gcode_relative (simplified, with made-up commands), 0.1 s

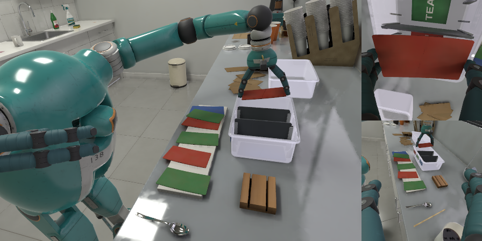R 309 -273 293, 41 87 -29, 91 -34 25, 126, tips 0 -75 146, 12 74 147, -12 74 147. L 601 297 126, 14 0 -99, -99 -4 -14, 126, tips 0 76 145, 12 -73 146, -12 -71 146. Base. Camera 575 -499 482, -28 81 -51, 96 29 -8

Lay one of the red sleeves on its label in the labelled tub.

T2 G91 G1 X0.8 Y0.3 Z0.0 A0.0 B0.0 C0.0 S116.0
